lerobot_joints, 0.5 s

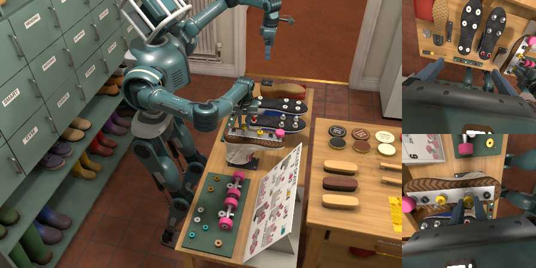R joints 95 27 -101 106 -88 80 160, 414 -69 227, 0 0 -100, -99 -14 1, 22. L joints 122 43 -104 90 114 -98 47, 472 223 435, 0 0 -100, 0 -100 0, 110. Torso joints 460. Base. Camera 624 -1265 1257, -24 71 -66, 96 27 -7
{"right_j1.pos": 94.8, "right_j2.pos": 27.2, "right_j3.pos": -101.2, "right_j4.pos": 105.7, "right_j5.pos": -88.0, "right_j6.pos": 80.4, "right_j7.pos": 159.9, "right_grip.pos": 20, "left_j1.pos": 122.5, "left_j2.pos": 42.7, "left_j3.pos": -104.0, "left_j4.pos": 90.4, "left_j5.pos": 113.6, "left_j6.pos": -98.4, "left_j7.pos": 46.6, "left_grip.pos": 100, "t1.pos": 460.3, "forward.pos": 0.0, "left.pos": 0.0, "turn_left.pos": 0.0}

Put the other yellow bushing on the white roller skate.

{"right_j1.pos": 94.4, "right_j2.pos": 27.2, "right_j3.pos": -101.5, "right_j4.pos": 105.8, "right_j5.pos": -88.6, "right_j6.pos": 80.0, "right_j7.pos": 160.1, "right_grip.pos": 0, "left_j1.pos": 122.5, "left_j2.pos": 42.6, "left_j3.pos": -104.0, "left_j4.pos": 90.4, "left_j5.pos": 113.6, "left_j6.pos": -98.4, "left_j7.pos": 46.6, "left_grip.pos": 100, "t1.pos": 460.3, "forward.pos": 0.0, "left.pos": -0.1, "turn_left.pos": 0.0}
